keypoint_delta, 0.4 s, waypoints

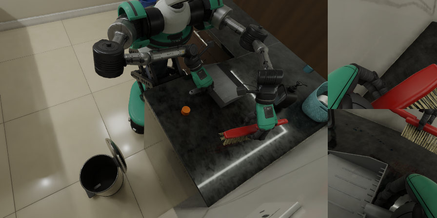R 281 656 524, 31 93 20, 53 0 -85, 16, tips 16 31 124, 23 62 125, 7 62 125, -10 40 59, -21 40 53. L 400 586 265, 1 100 0, -26 0 97, 30, tips 15 -23 124, 24 -68 125, 6 -68 125, -10 -43 56, -22 -42 51. Camera 1573, 9 86 50, 99 -11 0

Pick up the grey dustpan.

R493491494513496492498496517t503526490i498485495m499486494r499503497l500502497 L499499500505501487497501515t502471491i498515496m499515495r500500500l501501501
